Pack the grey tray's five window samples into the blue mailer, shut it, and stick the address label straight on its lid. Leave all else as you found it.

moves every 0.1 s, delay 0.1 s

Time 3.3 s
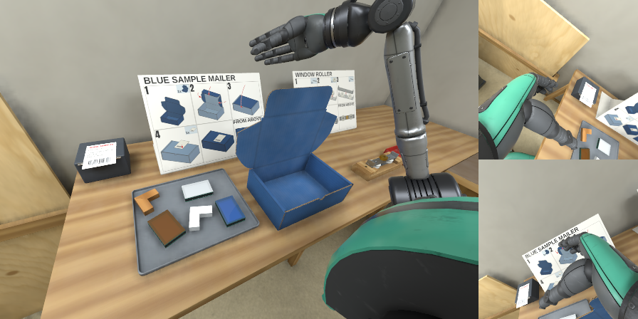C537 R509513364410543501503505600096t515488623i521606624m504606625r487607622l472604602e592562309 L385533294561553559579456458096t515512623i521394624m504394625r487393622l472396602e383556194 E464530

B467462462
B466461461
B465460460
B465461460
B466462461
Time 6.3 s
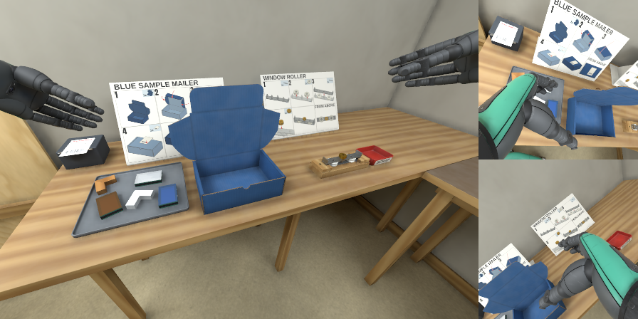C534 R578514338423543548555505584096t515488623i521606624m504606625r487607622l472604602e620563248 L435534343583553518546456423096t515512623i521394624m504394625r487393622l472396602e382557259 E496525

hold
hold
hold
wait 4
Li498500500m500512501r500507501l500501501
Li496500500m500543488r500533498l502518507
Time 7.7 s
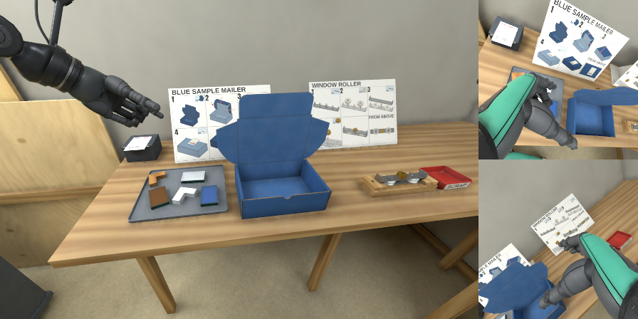C533 R594514324432543559567505574096t515488623i521606624m504606625r487607622l472604602e621563229 L454534351584553505533456417071t515512623i516396624m506455582r490459579l478461581e388558276 E505524

Lm500500495r500500494
R500499501 L499500500501501501500t500495501i500504501l500500496
R500499503501499498500 L497502500502502503500l500500498
R499500505502498496500 L494504501503504505500t500495501i500504501
R499500509503498494500 L491507501505507508500t500496501i500505501
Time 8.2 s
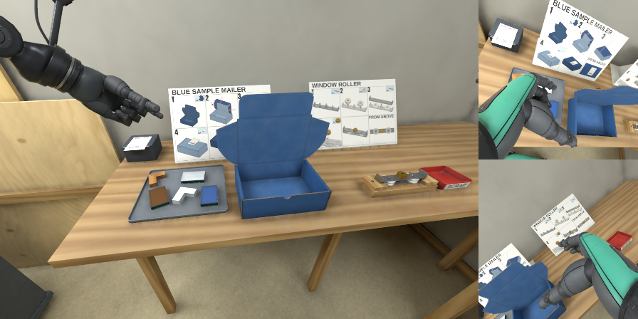C533 R594514325432543559567504575096t515488623i521606624m504606625r487607622l472604602e621563229 L453534351583555505533458415066t515508624i516398625m506456574r490460566l479461560e387558276 E505524

R499500512504497492500 L489509501506510510500t500492502i500509502m500500498r500500499l500500499
R499500513504496491500 L487510502507511511500t500497501i500503501m500500499r500499500l501500500
R499501513504496491500 L487511502508511512500t500495501i500505501m500500499r500500499l500500499
R499501512504497491500 L488510501508511512500t500493501i500507501m500500497r500500497l500500497
R499502511504497491500 L488510501508511512500t500490501i500510501r500500497l501500497
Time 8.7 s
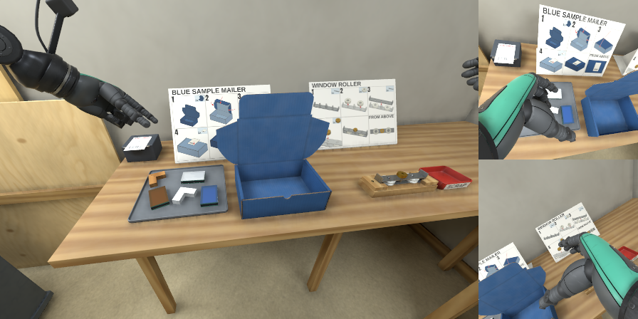C533 R593515331435549557561489579096t515488623i521606624m504606625r487607622l472604602e622560230 L447540352572569498523474406056t515502626i516405627m506456573r490460566l479461559e385557273 E505524

R499502511504496491500 L488511502508511512500m500500497r500500497
R498503512504496491500 L489511502508510512500t500509498i500490498m500500503r500500502l500500502
R498504511505496491500 L490511501508510512500r500500502
R499505510505497491500 L490511501508511513500
R499506510504497491500 L490511501508511513500r500500502l500500502
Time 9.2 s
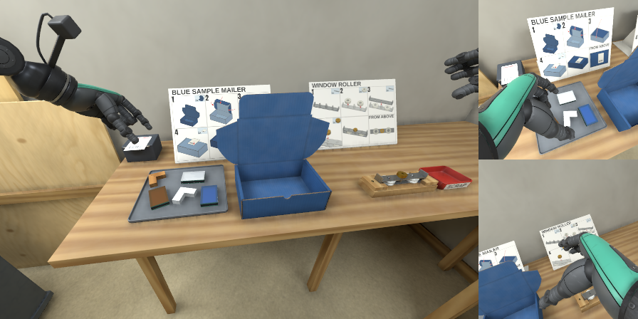C533 R593517337440556557552473581096t515488623i521606624m504606625r487607622l472604602e623558231 L440546352554584497507492401055t515501625i516405626m506456573r490460564l479461558e383557270 E505524

R499506510504496491500 L491511501508511512500m500500501
R499507510504496492500 L492512501507511512500
R499507510504496492500 L492512501507511512500
R499507509504496491500 L493512502508511512500
R499508508505497491500 L493513501508511512500
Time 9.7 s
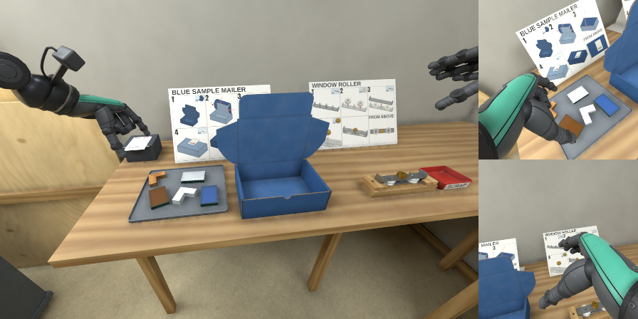C533 R593521343445561557540460582096t515488623i521606624m504606625r487607622l472604602e622559233 L434553353533594500485506401061t515505624i516402625m506456574r490460566l478461560e381557267 E505524

R499509508504497491500 L494513501508511512500
R499510508504496491500 L495513501508511512500
R499510507504496491500 L496513501508511512500
R499512507504496491500 L497513501508511512500
R499511507505497491500 L498514501508510512500
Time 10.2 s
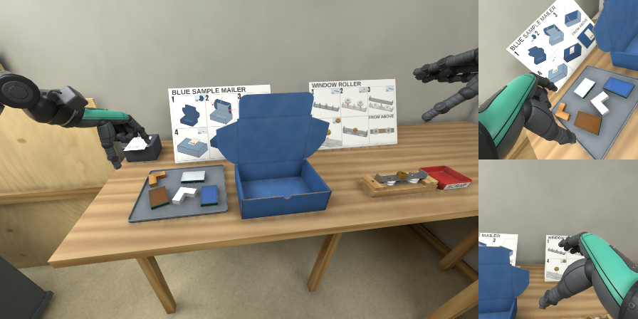C533 R592526347452566558526448581096t515488623i521606624m504606625r487607622l472604602e621562235 L430561354512599510463514408061t515505624i516402625m506456574r490460566l479461560e379558263 E505524

R499511507504497491500 L498514501508510512500
R499512506504496491500 L500515502507511511500
R499512506504496491500 L502516502507511511500
R498513506504496491500 L504516502508511512500
R499512506504496491500 L506516502508511512500
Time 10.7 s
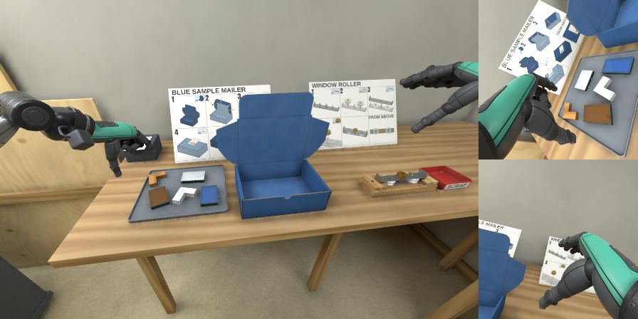C533 R592533351460569560510438578096t515488623i521606624m504606625r487607622l472604602e620565236 L429569356494597524441516421061t515505624i516402625m506456574r490460566l479461560e377558259 E505524

R499512506504496491500 L507516502508511512500
R499512506504496491500 L508517502508511512500
R499513506504497491500 L508518503508511512500
R499513507504497491500 L509518503508511512500
R499513507504496491500 L509519502507511512500
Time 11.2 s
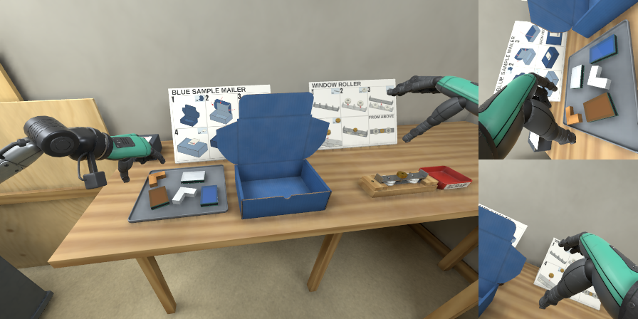C533 R592540355467571563493432573096t515488623i521606624m504606625r487607622l472604602e618568237 L432578358480589541423512437061t515505624i516402625m506456574r490460566l479461560e377560258 E505524

R499512506504496492500 L509520502507511511500
R499512505504496492500 L508524502507510510500
R499510504503497493500 L506524502506508509500
R499507504502498495500 L504520502504505506500
R499504502502499497500 L502514501502503503500
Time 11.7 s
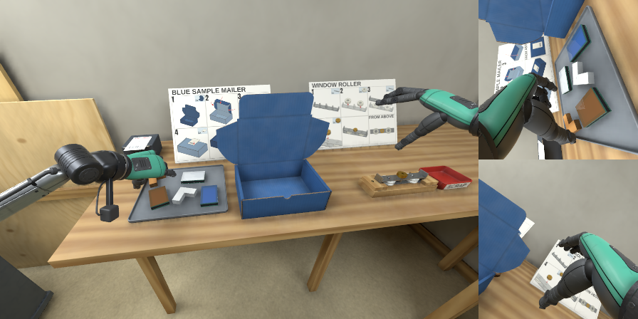C533 R592547358474571565477430567096t515488623i521606624m504606625r487607622l472604602e616571238 L436589360472577557411502454061t515505624i516402625m506456574r490460566l479461560e378563257 E505524

hold
hold
L500499499501500500500
hold
hold
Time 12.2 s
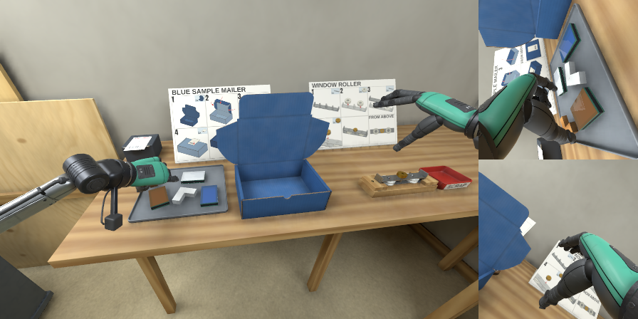C533 R591548359475570566475429566096t515488623i521606624m504606625r487607622l472604602e616571238 L437593360472575559410500457061t515505624i516402625m506456574r490460566l479461560e378564257 E505524

L497504501t500495500i500505500
L495510501
L493516501499500500500t500495500i500505500
L493518501t499496500i499505500
L495517500t499495500i499505500
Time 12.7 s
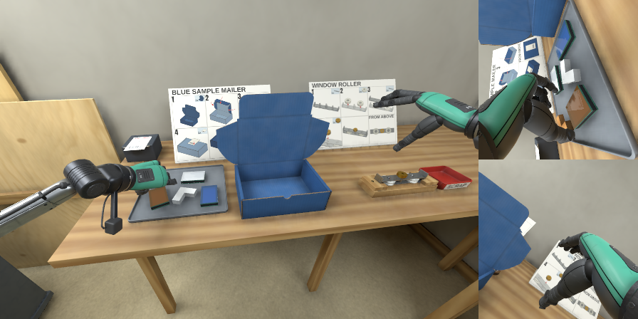C533 R591548359475571566475429566096t515488623i521606624m504606625r487607622l472604602e616571238 L435597361472575559410500457053t515500625i516407625m506456574r490460566l479461560e378564255 E505524

L497515500i500505500
L499510500t500496500i500504500
L500506500t500496500i500505500
Lt501496500i500505500
Lt501496500i500505500
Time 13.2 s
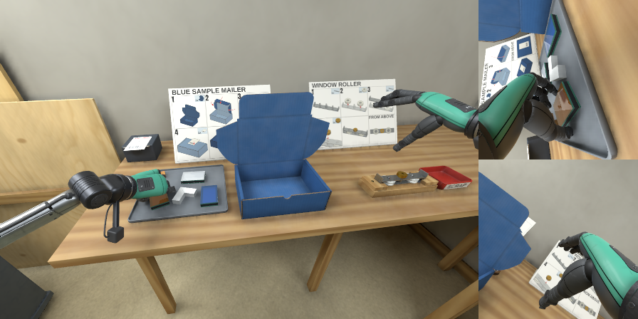C533 R591548359475571566475429566096t515488623i521606624m504606625r487607622l472604602e616571238 L433604361472576559410500457044t514494624i515414625m506456574r490460566l479461560e378566254 E505524

Li500505500
Lt501496500i500505500
Li500505500
Lt502496500i501505500
Lt502496500i501505500
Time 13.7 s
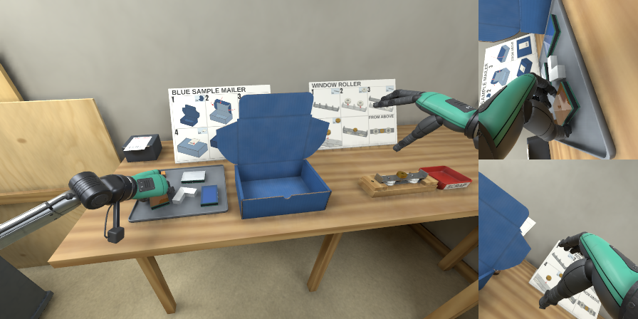C533 R591548359475571566475429566096t515488623i521606624m504606625r487607622l472604602e616571238 L433604361472575559410500457036t513490624i514422625m506456574r490460566l479461560e378566254 E505524

Lt502496500i501506500
Lt501495500
Lt501496500
Lt502488499i501511498m500500497r500499498l500500498
Lt502480498i502519496r500500497l501500497
L500500500t503478497i503522495m500500497r500500497
L500495500t503476496i503523495m500500497r500500497l501499497
L501487500m500500497r500500497
